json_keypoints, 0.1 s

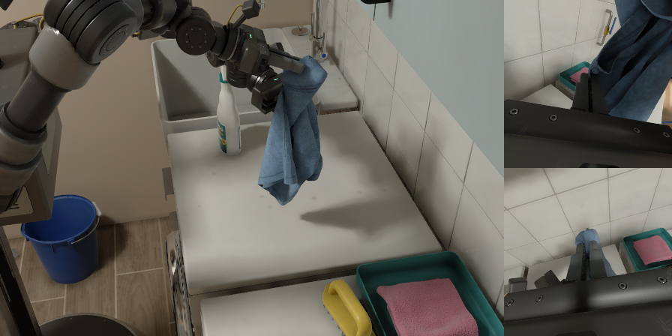R 648 -134 426, 91 -6 -41, -6 -100 0, 7. L 683 -112 295, 55 -82 -18, -83 -56 0, 2. Base. Camera 389 -1177 995, 12 79 -61, 98 -18 -3
{"right": {"points": [539.0, -126.8, 474.9, 649.0, -120.3, 425.7, 647.3, -147.0, 425.7]}, "left": {"points": [617.9, -13.9, 316.0, 674.2, -118.3, 294.9, 692.7, -105.9, 294.8]}, "base": [0.0, 0.0, 0.000]}

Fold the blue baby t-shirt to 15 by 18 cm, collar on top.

{"right": {"points": [538.9, -126.8, 475.0, 648.9, -119.9, 425.8, 647.2, -147.4, 425.8]}, "left": {"points": [617.9, -13.9, 315.9, 675.1, -117.7, 294.9, 691.8, -106.6, 294.8]}}
